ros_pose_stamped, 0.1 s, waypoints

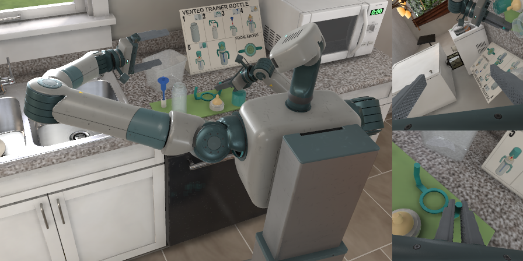R 691 -9 50, 63 45 -63, 67 -73 14, 11. L 585 266 317, 37 -93 -6, 24 16 -96, 128. Base. Camera -729 523 1008, 75 -23 -62, -27 -96 3
right_pose: {position: {x: 0.6905, y: -0.0085, z: 0.0498}, orientation: {x: -0.831, y: -0.354, z: -0.419, w: 0.094}}
right_gripper: {position: 0.0113}
left_pose: {position: {x: 0.5850, y: 0.2657, z: 0.3173}, orientation: {x: -0.035, y: 0.727, z: -0.647, w: 0.225}}
left_gripper: {position: 0.1280}
base: {forward: 0.0000, left: 0.0000, turn_left: 0.000}

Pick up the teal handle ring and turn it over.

right_pose: {position: {x: 0.6910, y: -0.0086, z: 0.0494}, orientation: {x: -0.831, y: -0.355, z: -0.418, w: 0.090}}
right_gripper: {position: 0.0001}
left_pose: {position: {x: 0.5850, y: 0.2659, z: 0.3172}, orientation: {x: -0.035, y: 0.727, z: -0.647, w: 0.225}}
base: {forward: 0.0003, left: 0.0001, turn_left: 0.000}
